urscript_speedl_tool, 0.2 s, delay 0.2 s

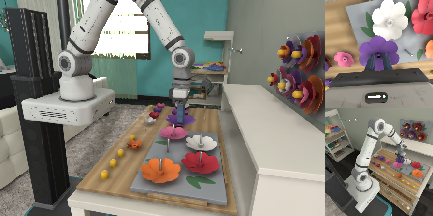R 72 274 703, 0 100 0, -27 0 -96, 21. Base. Camera 1148, 0 32 95, 100 -1 0

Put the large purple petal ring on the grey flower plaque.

speedl(in_tool([-0.037, 0.196, 0.013, 0.00, -0.01, 0.04]), a=5)
rq_move(228)
set_base([0.000, 0.000, 0.00])
